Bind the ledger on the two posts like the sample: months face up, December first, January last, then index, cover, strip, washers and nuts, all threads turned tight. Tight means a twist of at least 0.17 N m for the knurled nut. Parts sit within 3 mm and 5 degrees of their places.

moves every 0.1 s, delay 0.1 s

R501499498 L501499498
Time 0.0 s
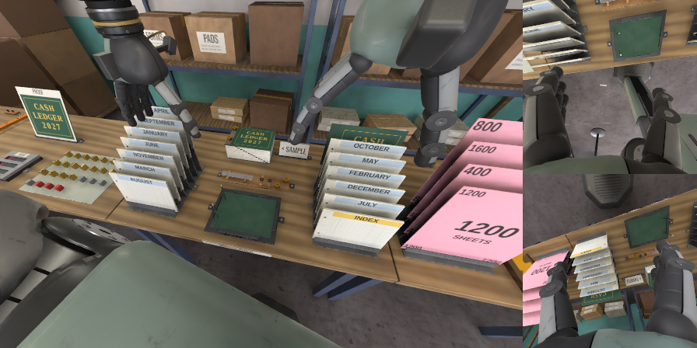C548 R529532295499600500409499541126t500425645i523574647m500574647r477574647e574470231 L449551332500600500591500458126t500576645i523426647m500426647r477426647e398482274

R501498498 L501498498
R500495498e500495501 L500494498e500495501
R500490498e501490501 L500489499e500489501
R501484498e501484501 L501484499e500484501
R501480498e500481501 L501480498e501481501
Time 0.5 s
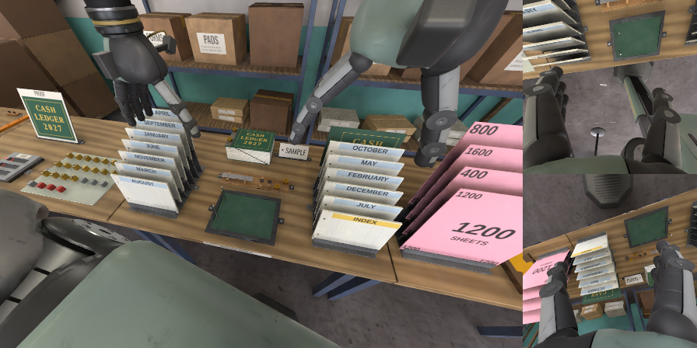C548 R529532294500600500409499541126t500425645i523574647m500574647r477574647e574471231 L449551332500600500591500458126t500576645i523426647m500426647r477426647e398483274

R501476498e497479500 L501476498e502478500
R500474499e495478498 L500473498e503477499
R500475499e495478498 L500474498e503477499
R501477498e498479500 L501477498e502478500
R501479498e500480501 L501480499e501480501
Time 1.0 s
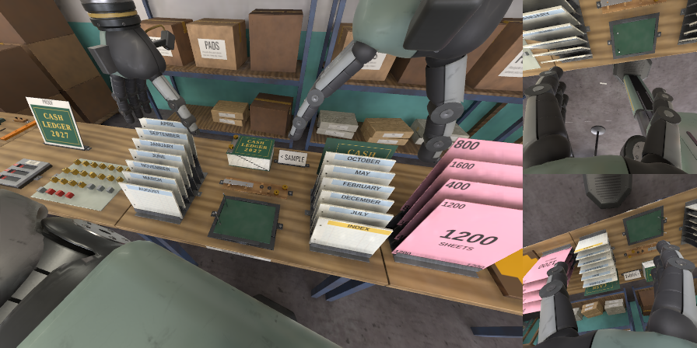C548 R529530295500600500409499541126t500425645i523574647m500574647r477574647e572471230 L449549332500600500591500458126t500576645i523426647m500426647r477426647e399482273

R501481499e501481501 L501481499e500480502
R501481498e501480501 L501480498e500480501
R501479498e500480500 L500478498e500479500
R500479498e500480501 L500478498e500479501
R500479498e500480501 L501479498e500480501
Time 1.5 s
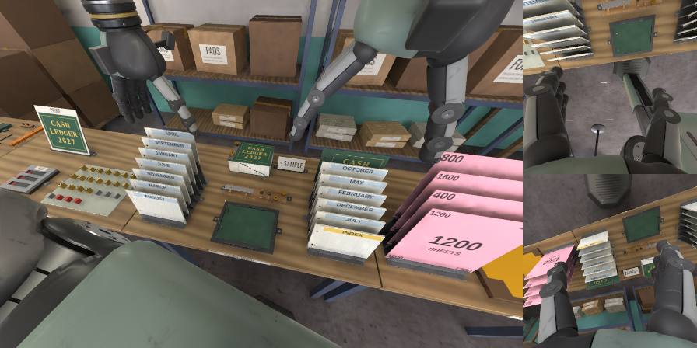C548 R529531295499600500409499541126t500425645i523574647m500574647r477574647e572470230 L449549332500600500591500458126t500576645i523426647m500426647r477426647e399482273

R501479498e501480501 L501479498e500480502
R501479498e500480501 L501479498e500480501
R501479498e499480500 L501479499e501479500
R501480498e500480501 L500480499e500480501
R501481498e501480502 L500480498e499480501
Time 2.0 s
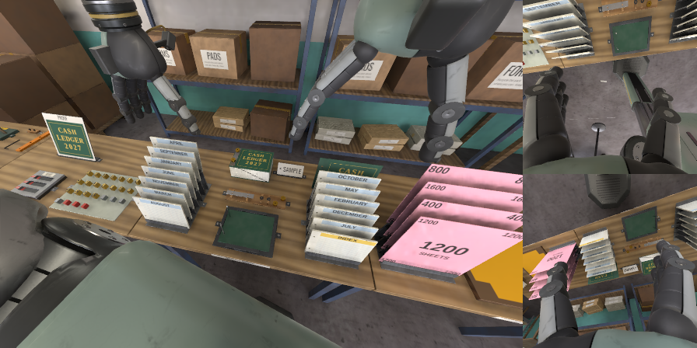C548 R529530294499600500409499541126t500425645i523574647m500574647r477574647e572470230 L449549332500600500591500458126t500576645i523426647m500426647r477426647e399482273

R500480498e501479501 L501479498e500479501
R500478498e499479500 L501477498e501478500
R501478498e500479501 L501477498e501479501
R501478498e500479501 L501478498e500479501
R501479498e501479501 L501479498e500479501
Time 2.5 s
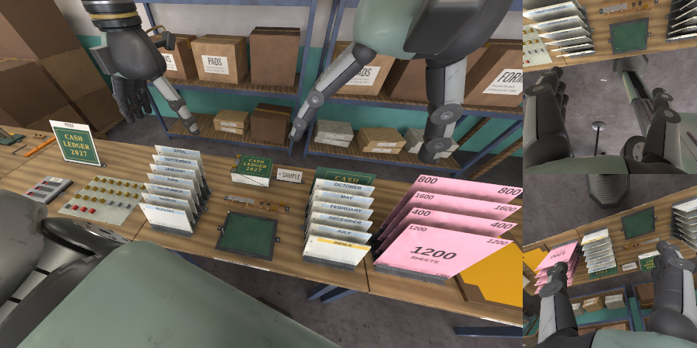C548 R529531294499600500409499541126t500425645i523574647m500574647r477574647e573471230 L449549332500600500591500458126t500576645i523426647m500426647r477426647e399482273

R501482498e503480503 L500482498e498481502
R501487498e505484504 L500487498e497485504
R500492499e503490503 L501491498e498491503
R500496498
hold
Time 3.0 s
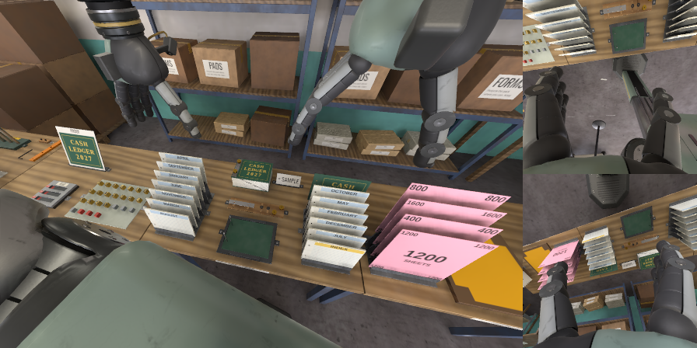C548 R529533295500600500409499541126t500425645i523574647m500574647r477574647e574470231 L449551332500600500591500458126t500576645i523426647m500426647r477426647e398482274

hold
hold
R501499498
B499499501
B491494505
